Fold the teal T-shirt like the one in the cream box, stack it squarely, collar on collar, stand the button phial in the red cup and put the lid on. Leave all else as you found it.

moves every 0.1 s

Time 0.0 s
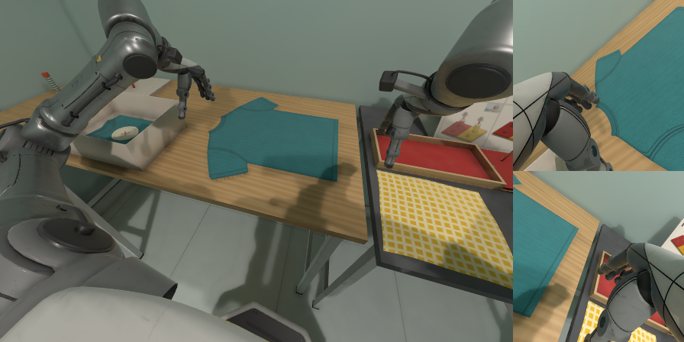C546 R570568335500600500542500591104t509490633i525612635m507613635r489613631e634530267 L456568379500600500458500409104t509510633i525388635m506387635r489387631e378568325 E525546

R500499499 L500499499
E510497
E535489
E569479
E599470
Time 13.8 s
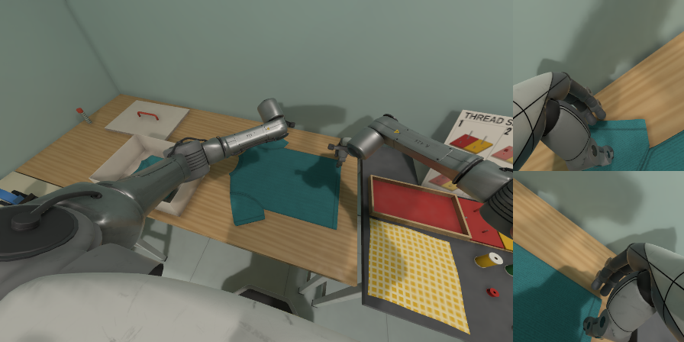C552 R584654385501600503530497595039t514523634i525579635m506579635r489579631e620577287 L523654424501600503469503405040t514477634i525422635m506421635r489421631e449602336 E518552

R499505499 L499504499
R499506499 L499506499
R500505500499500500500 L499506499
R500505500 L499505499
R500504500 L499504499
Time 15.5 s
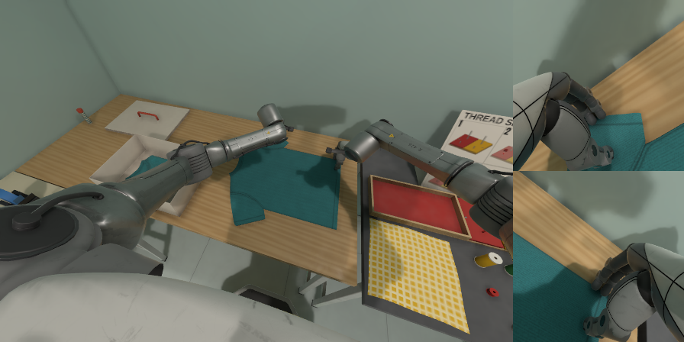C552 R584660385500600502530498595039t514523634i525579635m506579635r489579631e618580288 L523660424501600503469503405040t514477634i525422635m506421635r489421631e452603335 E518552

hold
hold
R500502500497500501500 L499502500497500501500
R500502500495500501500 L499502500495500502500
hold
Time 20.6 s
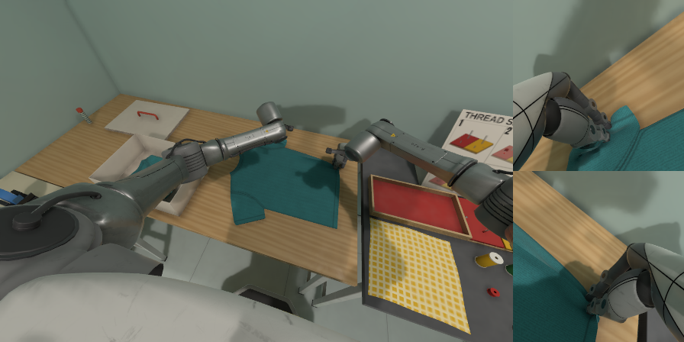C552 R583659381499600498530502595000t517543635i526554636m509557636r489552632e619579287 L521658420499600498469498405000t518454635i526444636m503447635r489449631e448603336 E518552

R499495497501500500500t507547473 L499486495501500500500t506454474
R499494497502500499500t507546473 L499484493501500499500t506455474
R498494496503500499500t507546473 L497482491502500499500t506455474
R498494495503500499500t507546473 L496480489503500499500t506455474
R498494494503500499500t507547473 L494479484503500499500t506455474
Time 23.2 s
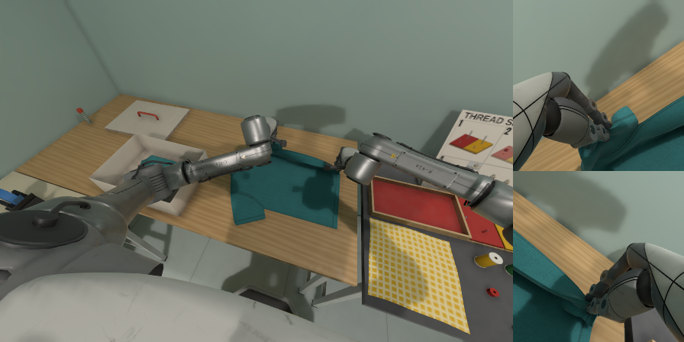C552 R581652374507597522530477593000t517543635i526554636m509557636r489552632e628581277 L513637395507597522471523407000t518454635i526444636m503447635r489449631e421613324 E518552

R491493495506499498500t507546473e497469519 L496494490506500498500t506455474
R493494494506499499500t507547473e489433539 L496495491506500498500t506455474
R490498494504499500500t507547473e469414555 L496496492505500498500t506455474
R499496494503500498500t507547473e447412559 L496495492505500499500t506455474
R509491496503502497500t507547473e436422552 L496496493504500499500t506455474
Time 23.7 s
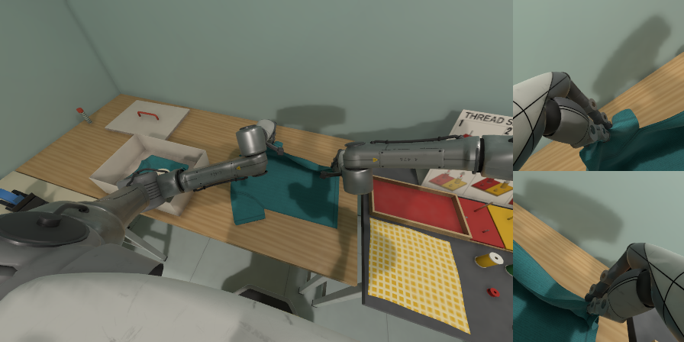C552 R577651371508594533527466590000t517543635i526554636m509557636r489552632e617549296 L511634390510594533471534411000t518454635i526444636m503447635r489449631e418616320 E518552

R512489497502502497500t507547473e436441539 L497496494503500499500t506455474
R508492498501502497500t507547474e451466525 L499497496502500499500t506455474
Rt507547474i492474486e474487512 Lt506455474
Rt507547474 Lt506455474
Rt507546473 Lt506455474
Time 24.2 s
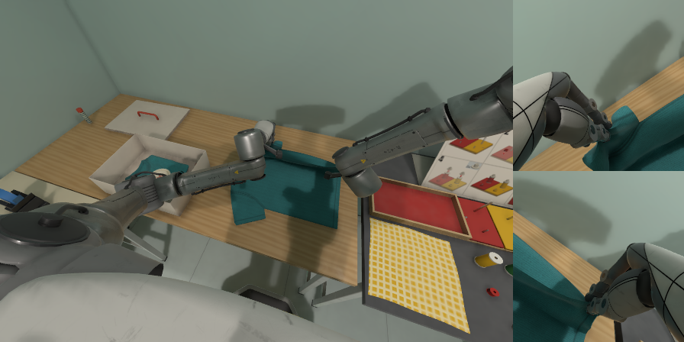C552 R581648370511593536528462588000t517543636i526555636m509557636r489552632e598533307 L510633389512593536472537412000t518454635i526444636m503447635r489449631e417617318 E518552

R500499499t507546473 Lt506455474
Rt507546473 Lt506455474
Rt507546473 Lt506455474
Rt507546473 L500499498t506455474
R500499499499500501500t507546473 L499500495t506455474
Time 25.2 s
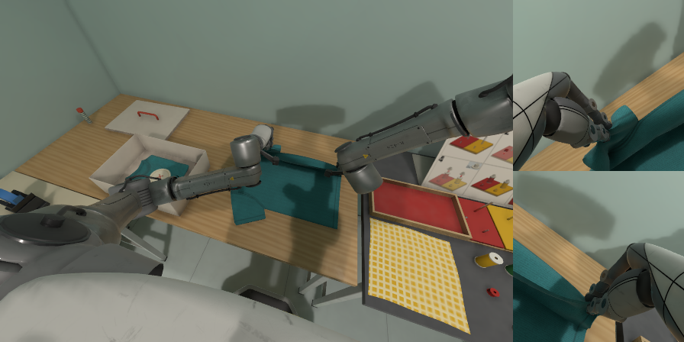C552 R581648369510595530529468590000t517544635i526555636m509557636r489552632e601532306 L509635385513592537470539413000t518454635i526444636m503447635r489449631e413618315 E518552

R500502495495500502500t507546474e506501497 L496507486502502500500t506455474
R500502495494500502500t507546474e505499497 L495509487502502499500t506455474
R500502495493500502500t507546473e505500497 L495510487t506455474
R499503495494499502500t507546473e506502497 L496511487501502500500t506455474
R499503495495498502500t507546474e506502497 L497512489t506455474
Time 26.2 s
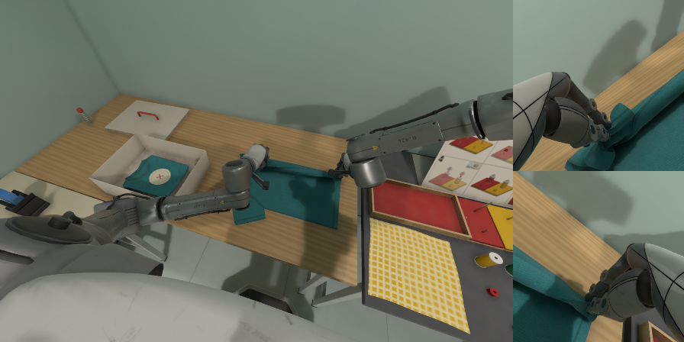C552 R580653364504599513526486596000t517544635i526555636m509557636r489552632e607534302 L505648373516591539465542416000t518454635i526444636m503447635r489449631e405623304 E518552

R500505496498499501500t507546474m496484492e503506499 L498511494500501500500t506455474
R500504497498499501500t507546474e504505498 L499510496500501500500t506455474
R500503497t507546473e506508497 L499508497t506455474
R500502497499499500500t507546474e506508497 L499505498500501500500t506455474
Rt507546474e502504499 L500502498t506455474
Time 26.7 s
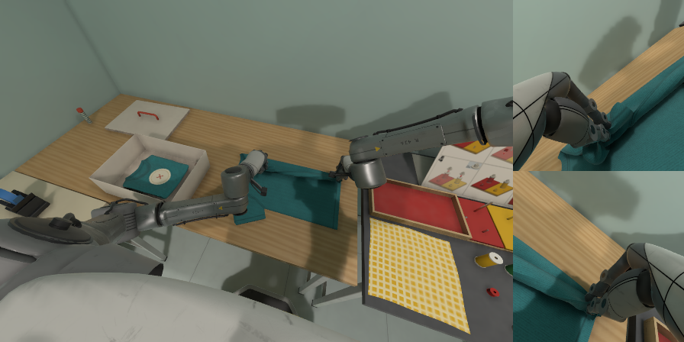C552 R580655363503599510524489596000t517544635i526555636m505556636r489552632e610536301 L504653372517591539463542417000t518454635i526444636m503447635r489449631e404624301 E518552

Rt507546474 Lt506455474
Rt507546474 Lt506455474
Rt507546474 Lt506455474
Rt507546474 L500498500t506455474
R501498500t507546474 L501495502t506455474
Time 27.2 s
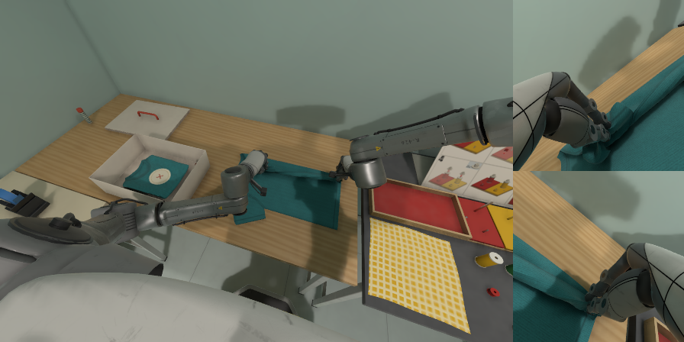C552 R580655363503599510524489597000t517544635i526555636m505556636r489552632e611536301 L504653372517591538463542417000t518454635i526444636m503447635r489449631e404624301 E518552

R501497502t507546474 L501491504t506455474
R501496503t507546474 L502488505500499500500t506455474
R501496503t507546474 L502487506t506455474
R502495504t507546474 L503486507501499500500t506455474
R502495504t507546474 L504485509501498500500t506455474
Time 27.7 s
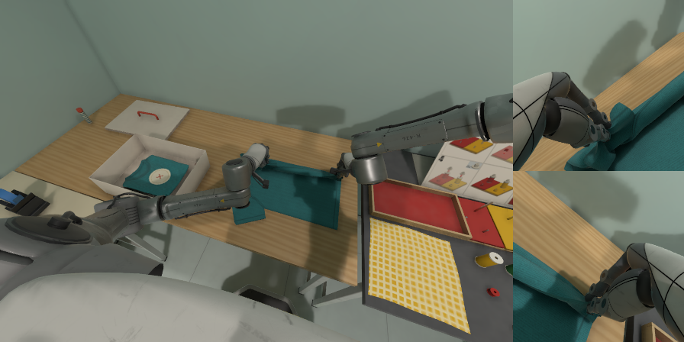C552 R581653365503599510524489597000t517544635i526555636m505556636r489552632e610535301 L506647376516591539464542417000t518454635i526444636m503447635r489449631e405623305 E518552

R502496505t507546474 L504486510t506455474
R502497506t507546474 L504487510500499500500t506455474
R502497507t507546474 L504490511500499500500t506455474
R502498508501500500500t507546474 L505492512t506455474
R502499508502500500500t507546474 L505492514500499500500t506455474e509493513
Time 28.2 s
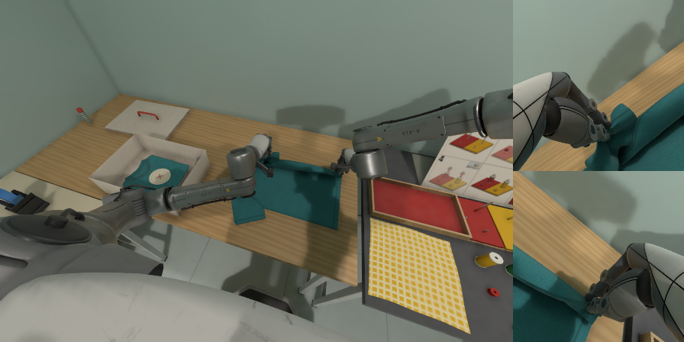C552 R582652369503599511524489596000t517544635i526555636m505556636r489552632e609534302 L508642382516591539466542416000t518454635i526444636m503447635r489449631e409621310 E518552

R503499508502500500500t507546474 L505494513t506455474e509494512
R502499507502500499500t507546474 L504494511501499500500t506455474e508496509
R501500504502500499500t507546474 L502498506t506455474e506499504
R500500500503500500500t507546474 L500500500502500499500t506455474e502501499
R500501497t507546474 L499504496503500499500t506455474
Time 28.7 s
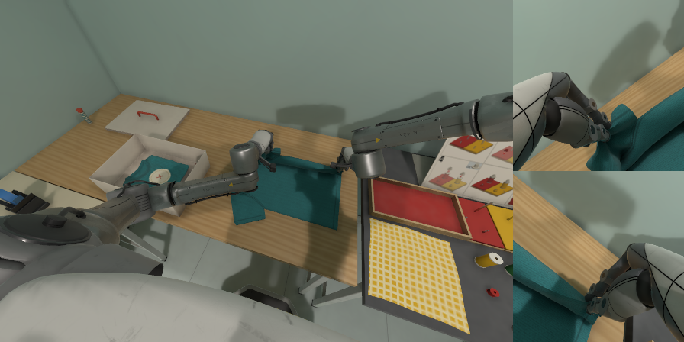C552 R582653372503599514524485596000t517544635i526555636m505556636r489552632e609536302 L509641386516590541467543416000t518454635i526444636m503447635r489449631e412620313 E518552

R500502495502500499500t507546474 L498507493503500499500t506455474
R499502496502500499500t507546474 L497510492503501499500t506455474
R499503496t507546474 L496511492503501499500t506455474
R499503496501500500500t507546474 L497511492503501499500t506455474
R500503495t507546474 L497511492502502498500t506455474
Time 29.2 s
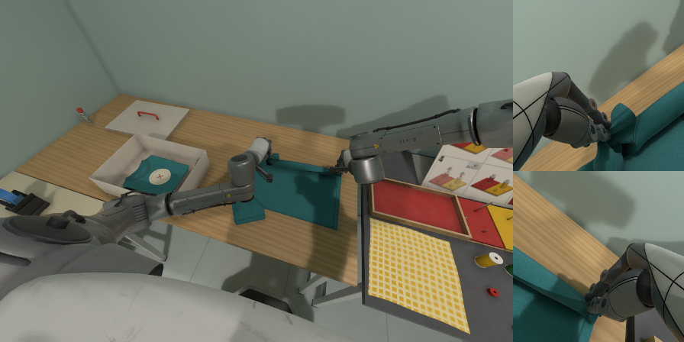C552 R582655371504599517524483596000t517544635i526555636m505556636r489552632e610539301 L508646383517588545467548419000t518454635i526444636m503447635r489449631e410624307 E518552

R500503496t507546474 L497511492502502498500t506455474
R500502496t507546474 L497511493503501499500t506455474
R499502497t507546474 L498511493503501499500t506455474
R499501497t507546474 L498509494t506455474
R500501497t507546474 L498508494501501499500t506455474
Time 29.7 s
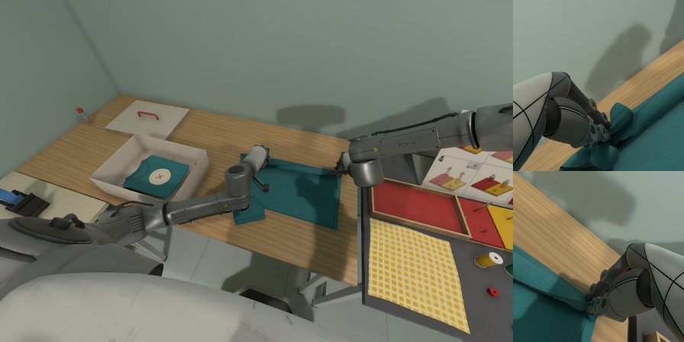C552 R582656369504598517524483596000t517544635i526555636m505556636r489552632e611540301 L507652380520586548466552421000t518454635i526444636m503447635r489449631e408627300 E518552

R500501497t507546474 L498507495501501499500t506455474e498501497
Rt507546474 L499505497t506455474
Rt507546474 L499502498t506455474
Rt507546474 Lt506455474
Rt507546474 Lt506455474
Rt507546474 Lt506455474
Rt507546474 Lt506455474
Rt507546474 Lt506455474
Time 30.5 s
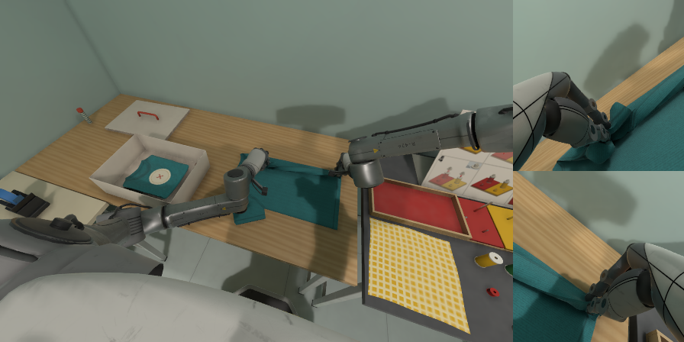C552 R582656369504598517524483596000t517544635i526555636m505556636r489552632e611541301 L507654379521585548466553422000t518454635i526444636m503447635r489449631e406627299 E518552

R500500498498500500500t504534482i494482491m501492494r500505500 Lt506455474
R499500497497501501500t500508495i498501498m502506498r500516501 Lt506455474
R498500496496502501500t498486499i500516500m502517500r500519500 Lt506455474
R498500496495502501500t497481500i499518500m501515500 Lt506455474
R499500496495501501500t496478500i498518499m500513500r500510499 Lt506455474
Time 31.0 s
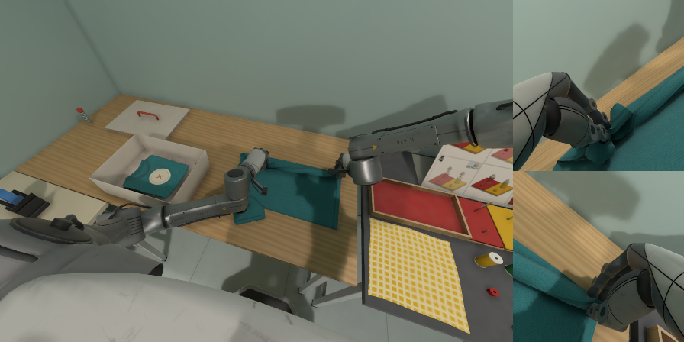C552 R581657368503599511526489596018t516535634i526568636m507570636r489570632e609539302 L506654379521585548466553422000t518454635i526444636m503447635r489449631e406627299 E518552

R499499496496501502500t498491500i498509499m500505500 Lt506455474
R499499496496502502500t500499500i499502500 Lt506455474
R499500496495502501500 Lt506455474
R498500496495501501500i500498500m500499500 Lt506455474
R497499497495501501500 Lt506455474
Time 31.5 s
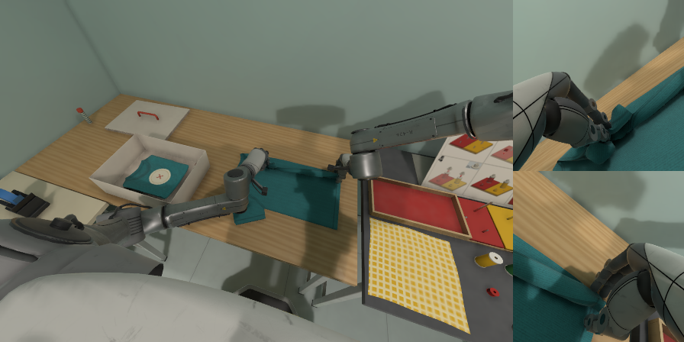C552 R580657366501600503528497596033t515526634i525575635m507575636r489575631e607536303 L506654379521585548466553422000t518454635i526444636m503447635r489449631e406627299 E518552

R498500496495502501500i500499500 Lt506455474
R499500496496502502500 Lt506455474
R500499497e500501500 Lt506455474
R500499498499500500500e500501500 Lt506455474
Re499502501 Lt506455474
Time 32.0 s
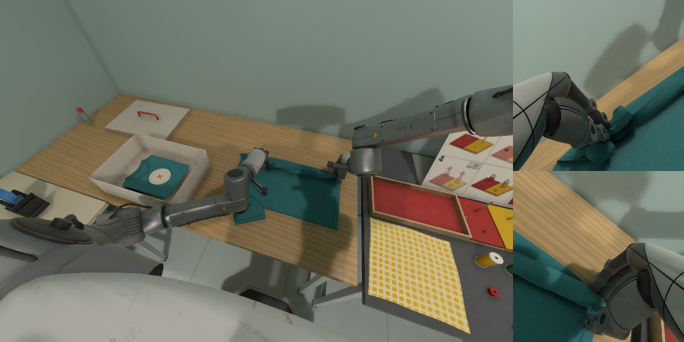C552 R580658365499600497530503595032t515527634i525575635m507575636r489575631e605535304 L506654379521585548466553422000t518454635i526444636m503447635r489449631e406627299 E518552

Lt506455474
Lt506455474
Lt506455474
Lt506455474
Lt506455474
R500500499 L500498500t506455474
R499502498502500500500 L501496501t506455474
R499504498 L501493502499500501500t506455474
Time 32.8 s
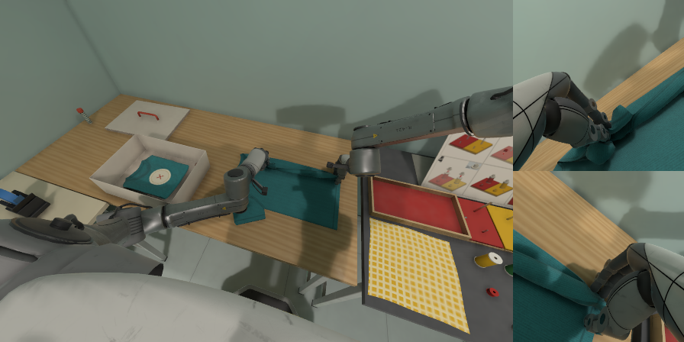C552 R580658365499600497530503595032t515527634i525575635m507575636r489575631e605536304 L507654379521585548466553422000t518454635i526444636m503447635r489449631e407627299 E518552

R499504498502500499500 L502489504498499501500t506455474
R499503498502500499500 L503486505497499502500t506455474
R499503498 L504483506496499502500t506455474
L503486505497499502500t506455474
L501493502t506455474
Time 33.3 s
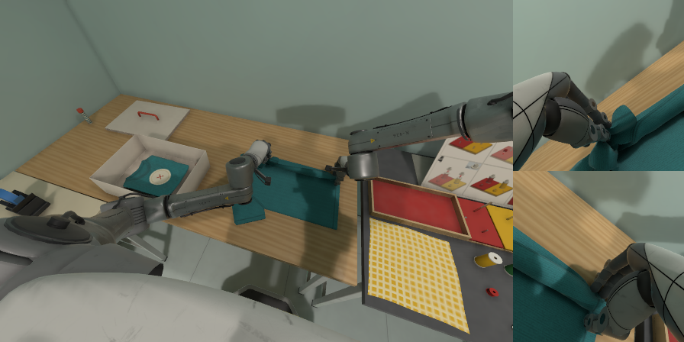C552 R579660365500600500530500595031t515527634i525574635m507574635r489575631e606538304 L508648382518588544466547419000t518454635i526444636m503447635r489449631e408624306 E518552

R500502498i500501500m500501501 L500497500t506455474
Lt506455474
Rm499502501 Lt506455474
Lt506455474
Lt506455474
Ri501501501m500502501 L501499500t506455474
Lt506455474
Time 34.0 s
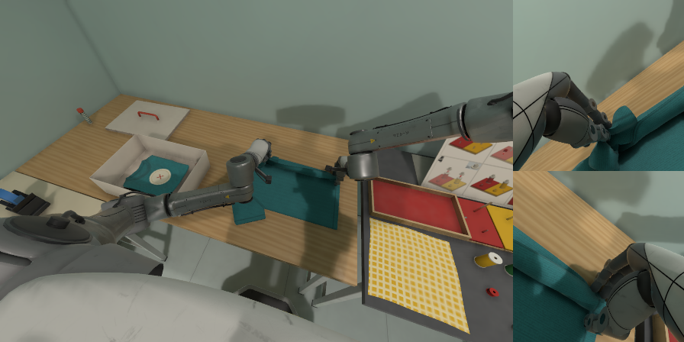C552 R579660365500600500530500595032t515527634i525575636m506574635r489575631e606538304 L508647382518588544466547419000t518454635i526444636m503447635r489449631e409624306 E518552

L501499499t506455474
Ri500501500 Lt506455474
Rm501502501 Lt506455474
Lt506455474
Rt500498500i500503500m501505501r500502500 L501496502498500500500t506455474
R501502500t499495500i500507500m500509501r500506500 L503488508494499502500t506455474
R501502501t499491500i500512500m500514501r500509500 L506481513492498503500t506455474e511483530
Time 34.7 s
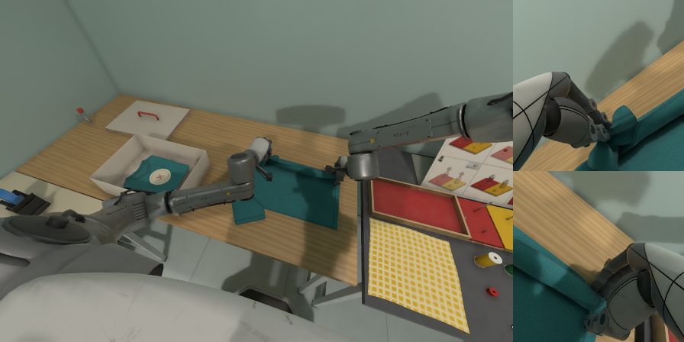C552 R580660365500600500530500595036t514525634i525578636m507577635r489578631e606538304 L509645384517590540466544417000t518454635i526444636m503447635r489449631e410622309 E518552

R502501502t498489499i500514499m500518500r500510500 L508481516491498504500t506455474
R502501502t498485499i500511499m500521500r500511500 L508485518490498504500t506455474
R501501502t497483499i500508500m500521499r500511500 L508488521490497504500t506455474
R501500501t497481499i500507501m500520499r500511500 L509491523491497504500t506455474
R501500502t497482498i499509500m500515499r500511500 L510493524491497504500t506455474
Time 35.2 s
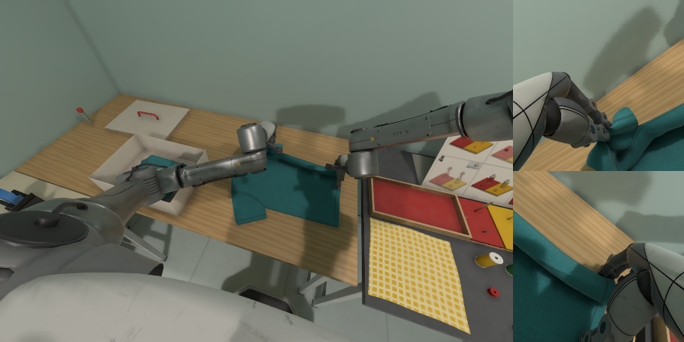C552 R580660366500600500530500595080t511504633i525596635m507605634r489595631e605538304 L512639394509597524467526409000t518454635i526444636m503447635r489449631e419612324 E518552

R501499502t497482498i500510500m500503501r500511500 L510495525491497503500t506455474
R501499502t498486498i500510500m500500501r500511500 L509497525492498503500t506455474e524481521
R501499501t499496500i500510499m500501501r500509500 L509499524493499502500t506455474
R501499501t500502501m500503500r500508500 L508503524495499502500t506455474
R500499502t501504501 L508509522496499502500t506455474
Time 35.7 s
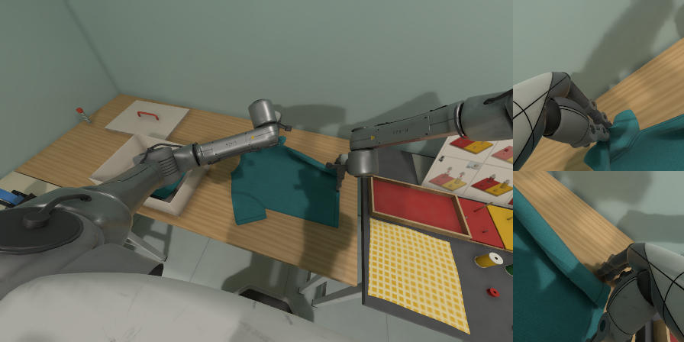C552 R580660367500600500530500595104t508486632i525610635m507611635r489610631e605539304 L517639405504599511469511405000t518454635i526444636m503447635r489449631e431604333 E518552

R500499502t500503501r500502500 L507513520496500501500t506455474
R501499502 L506514518496500501500t506455474
R501499502 L505514515497500501500t506455474
R501499502 L504513512498500501500t506455474
R500499501 L503513509t506455474
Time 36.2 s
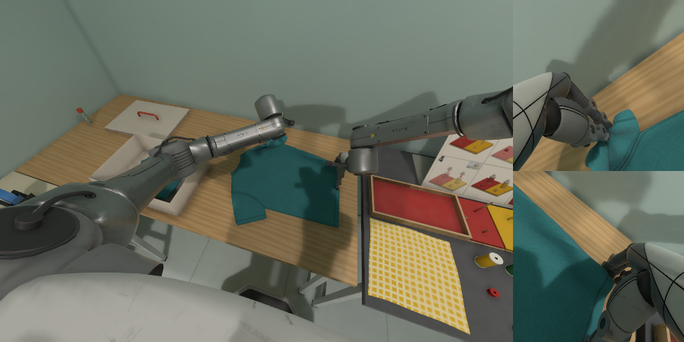C552 R581660369500600500530500595104t509489633i525612634m507612635r489613631e604539304 L520647416501600502469502405000t518453635i526444636m503447635r489449631e441601336 E518552

R501499501500500500500 L502512508499500500500t506455474
R501499502 L502512506499500500500t506456474
R501499502 L502511505499500500500t506456474
R500499502 L501511504t506455474
R501499502 L501509503500500500500t506456474
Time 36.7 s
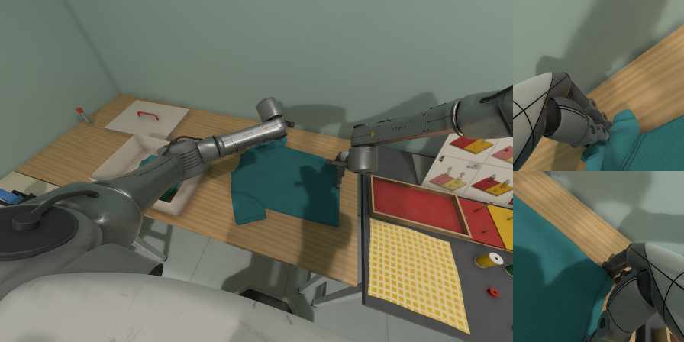C552 R581660371500600500530500595104t509489633i525612634m507612635r489613631e603539305 L521653419500600500469500405000t518453635i526444636m503447635r489449631e446601337 E518552

R501499502 L500508502500500501500t506456474
R501499501500500500500e504507498 L500507501499500501500t506456474
R501500501e505510498 L500505500t506456474
R501500501e504508498 L501504500t506456474
R500499502 Lt506456474
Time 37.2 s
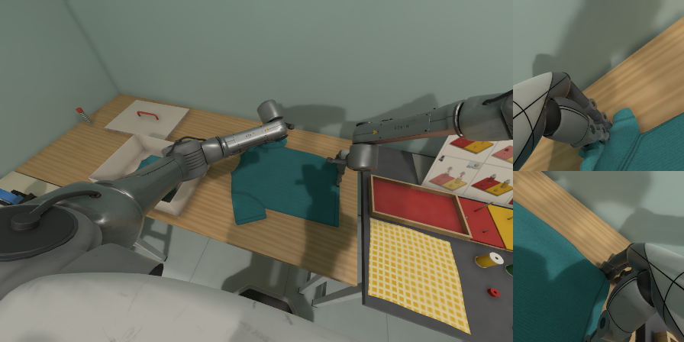C552 R582660372500600499530501595104t509489633i525612634m507612635r489613631e605541304 L522657421499600498469498405000t518453635i526444636m503447635r489449631e449601336 E518552

L500501499t506456474
L499500499t506456474
R500499499 Lt506456474
Lt506456474
Lt506456474
Lt506456474
Lt506456474
L499499498t506456474
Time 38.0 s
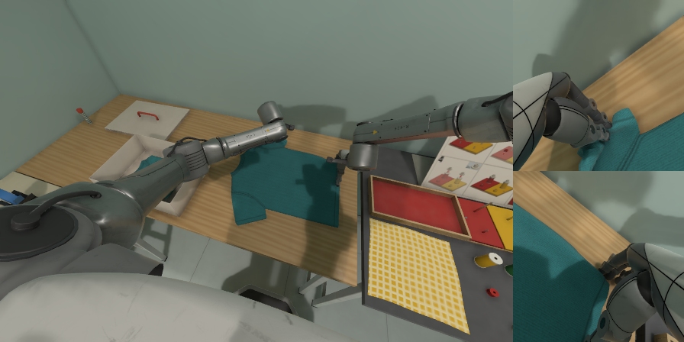C552 R582660373500600499530501595104t509489633i525612634m507612635r489613631e605541304 L522658421499600499469498405000t518453635i526444636m503447634r489449631e449601336 E518552

Lt506456474
Lt506456474
L499499499t506456474
Lt506456474
Lt506456474
L500501499t506456474
L500503499t506456474
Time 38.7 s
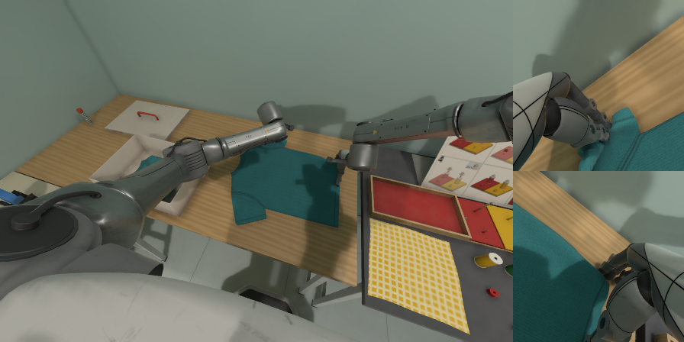C552 R582660373500600499530501595104t509489633i525612634m507612635r489613631e605541304 L522659421499600499469498405000t518453635i526444636m503447634r489449631e449602336 E518552

L500504498t506456474
L499503498t506456474
Lt506456474
Lt506456474
Lt506456474
Lt506456474
Lt506456474
Re493499504 Lt506456474
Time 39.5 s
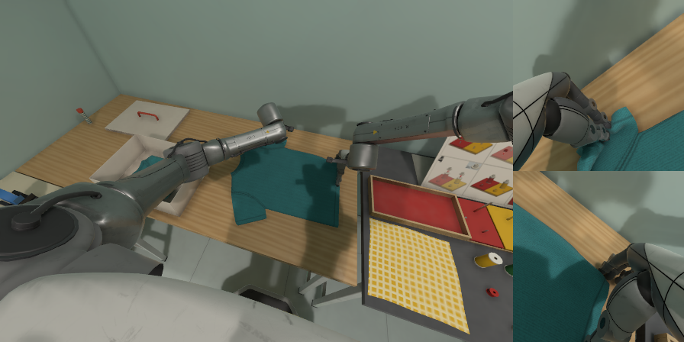C552 R582660373500600500530501595104t509489633i525612634m507612635r489613631e605541304 L522660421499600499469499405000t518453635i526444636m503447634r489449631e449602336 E518552

Re487495507 Lt506456474
R499499499e482492509 Lt506456474
R499498499e489497506 L499501500t504465481i494521490m502507495r500495501
R500497499e497501502 L500501501t499493494i498500498m502491500r499481503
R501497499e505503497 L501501501t496522499i500481500m502475501r500470501
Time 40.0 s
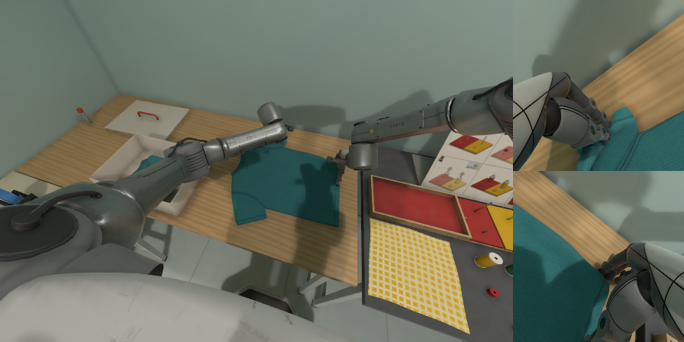C552 R582660373500600500530500595104t509490633i525612634m507612635r489613631e601538306 L522660421500600499469499405000t518453635i526443637m504446634r489447632e450602336 E518552

R500496499e506504497 L501501502t495528500i500477500m502476501r500473499
R500495499e507503496 L500500503t495533500i499476499m502481501
R499494499e506503497 L500500502t498515500i498476498m501486500
R500493499 L500501502t499504500i498482497m500493500
R500492500 L501500502i499487498
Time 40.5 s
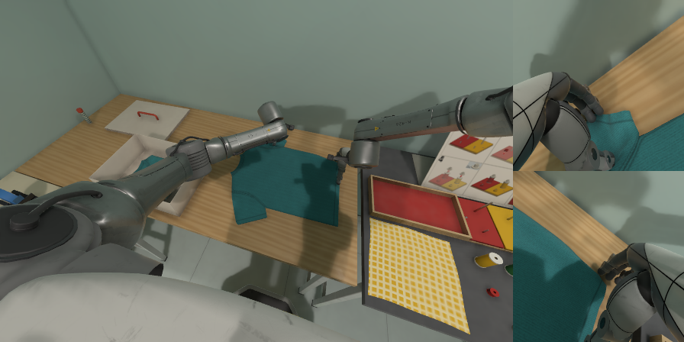C552 R582657374500600500530501595104t509490633i525612634m507612635r489613631e604538304 L522660423499600499469498405055t513484634i524410634m507416635r489416631e451601337 E518552

R500492500 L501499502i501503501
R500492501500499500500 L500499502t500499500i501504503m500498501
R501492501501495500500 L500499502t501490499i501506502m500501500r500501500
R501492501501489500500e499494500 L500499502t502482497i500508500m500504500
R501492501500486500500e496491501 L501499502t502475494i499512499m500506499
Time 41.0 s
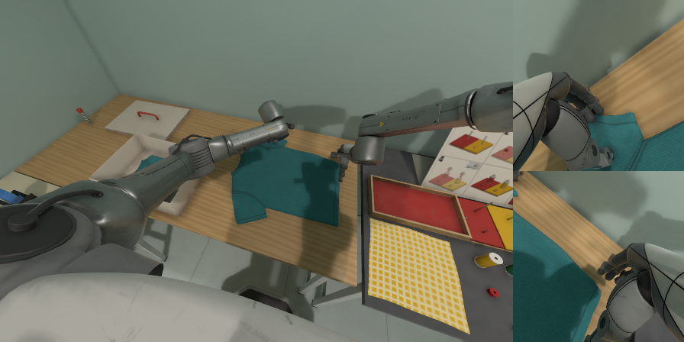C552 R583653375500600500523500597104t509490633i525612634m507612635r489613631e605535303 L523660425499600498469498405043t515474634i525414635m506418635r489417631e453600337 E518552

R501492503500485500500e492490503 L501499502t501483496m500506499r500503500
R501493503500485500500e488490505 L500499502t499495500i500505500r500506500
R501492503500486500500e482489508 L500499501t498504502i501501500m500503500r500507500
R500493502500487500500 L500499501t498506502i501499500m500502501r500506500
R500494502500489500500 L500499501t498505502r500504500
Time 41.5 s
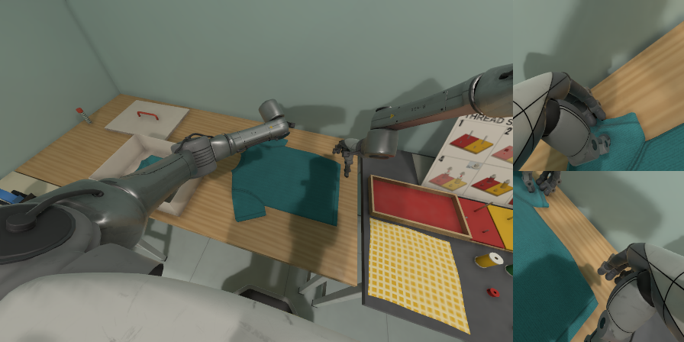C552 R583650377500600500496500600104t509490633i525612634m507612635r489613631e599528305 L523660426499600499469498405024t517463632i525422635m506425634r489424631e455599337 E518552

R501494502500489500500 L500498501t499504501i500498500
R501494502500489500500 L499495501t499503501
R501495502499489500500 L499492500t499503501r500501500
R502495504500489500500 L498487501
R501495504500490500500 L497484501t498510501i500501501m500496501r500494500
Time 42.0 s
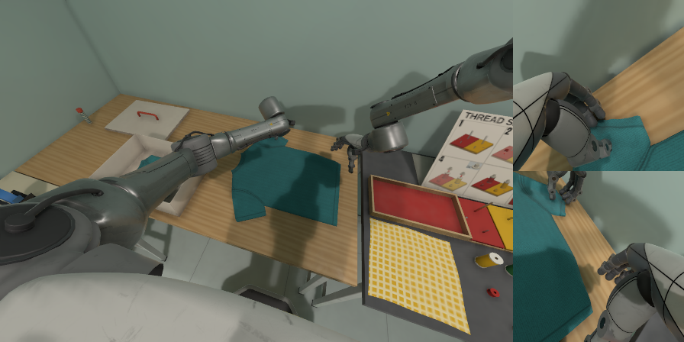C552 R584647380500600500475500597104t509490633i525612634m507612635r489613631e591525308 L523657427499600498469498405030t515469634i525420635m506425635r489427631e455597338 E518552

R501496503500492500500 L496483502t498512501i500497501m500492501r500490500e499490506
R501496503500493500500 L497483502t498512500i500496500m500492500r500490500e499489506
R501497502500494500500 L497485502i500496500m500495500
R501498501501495500500 L498489501
R501498500501497500500 L499493499
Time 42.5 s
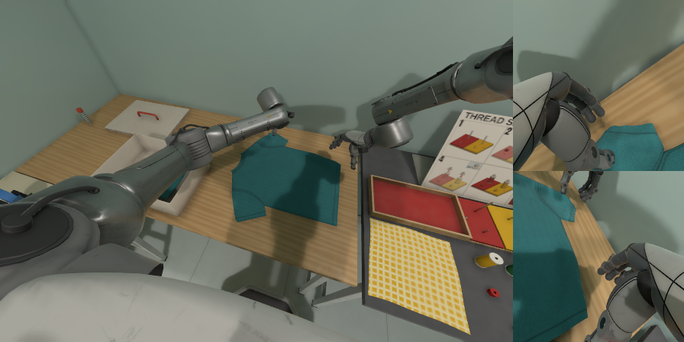C552 R585646381500600500463500593104t509490633i525612634m507612635r489613631e591526309 L522650429499600499469499405049t513482634i525416635m506417635r489416631e453594340 E518552

hold
hold
R499499499
L499499498t501497500i500502500m500502500r500502500
L498497494t501493500i500506500m500505500r500505500
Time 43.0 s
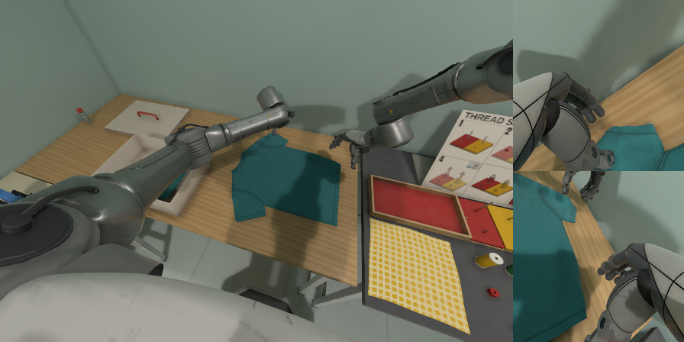C552 R585646382500600500462500592104t509490633i525612634m507612635r489613631e591526309 L522649429499600499469498405049t513482634i525417636m506417635r489416631e452594340 E518552

L495495489t501494500i500509500m500509500r500509500
L493494484500501500500t501495500i500505500m500505500r500505500
L491493481t501496500i500506500m500505500r500505500
L491493477499502500500m500504500r500504500
L490492475t501497500
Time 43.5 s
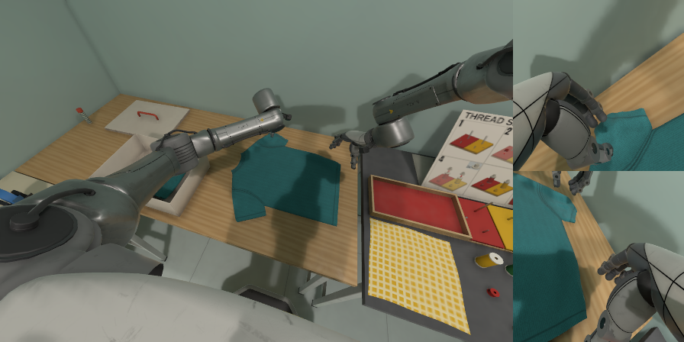C552 R585646382500600500462500592104t509490633i525612634m507612635r489613631e591526309 L518646419499600499467498405030t515473634i525427636m506427635r489426631e442597339 E518552

L490492472500502500500t500496499i500503499
L489492470500502500500t501486497i499509498m500504499
L487492468499503500500t500499500i500499500m500499500
L486493465t500495499i500502499m500502499e474504493
L486494463499503500500t499506502i501495501m500498501
